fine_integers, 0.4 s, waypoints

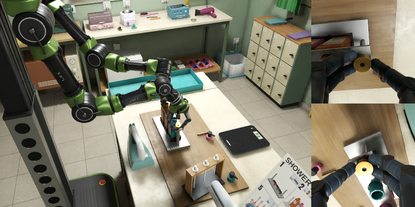R 584 -266 168, 0 0 -100, -95 31 0, 20, tips 0 -19 145, 12 17 147, -12 19 146. L 583 -23 168, 0 0 -100, 18 98 0, 20, tips 0 19 146, 12 -18 147, -12 -17 147. Base. Camera 236 -1160 1006, 21 78 -59, 96 -28 -3
58397,-26613,16797,-18406,25433,24,1974,0,-1898,14545,1152,1677,14650,-1151,1896,14646,58293,-2332,16788,2831,31266,-43,1968,0,1942,14590,1152,-1784,14667,-1151,-1688,14690,0,0,0

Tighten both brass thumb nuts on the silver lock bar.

58321,-26631,16689,-7143,30610,38,233,0,-823,14138,1152,965,14434,-1151,1096,14429,58284,-2396,16750,14835,27761,-66,417,0,767,14074,1152,-1068,14376,-1151,-926,14378,-4,-12,3
